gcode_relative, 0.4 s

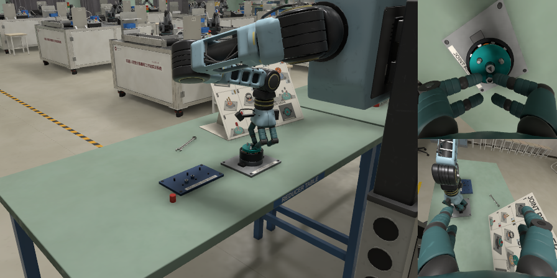R 419 -216 345, 30 76 -58, 95 -22 21, 112, tips 19 -66 131, 19 66 131, -19 66 131, -19 -66 131. L 331 0 55, 0 0 -100, 86 -50 0, 13, tips 19 14 110, 19 -15 109, -19 -14 109, -19 14 109. Base. Camera -344 885 525, 67 -64 -37, -70 -72 -1

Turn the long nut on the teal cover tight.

T1 G91 G1 X-0.3 Y-1.1 Z0.1
T2 G91 G1 X-5.9 Y-11.5 Z-0.3 A0.0 B0.0 C0.0 S12.3
